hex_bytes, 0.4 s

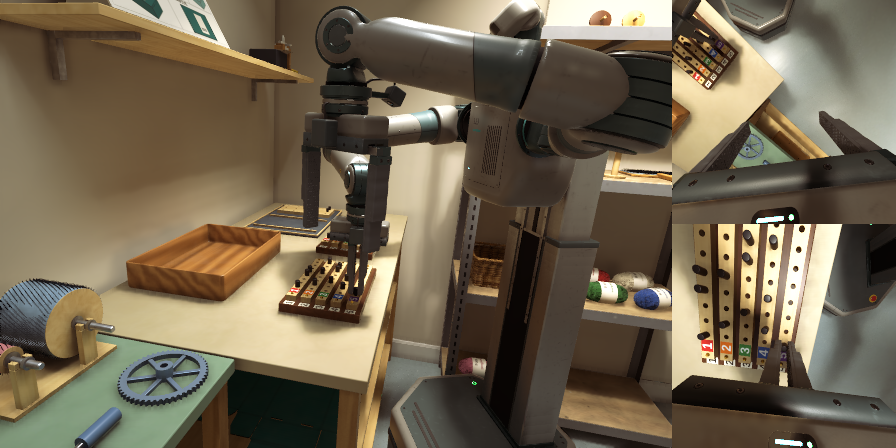R 67 391 880, 0 100 0, 97 0 -23, 11. L 12 163 572, 0 100 1, 64 0 -77, 128. Base. Camera 1229, 1 26 97, 100 -5 0

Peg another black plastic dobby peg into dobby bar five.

80580880B8008087FFCE4800800800800800800000800800800
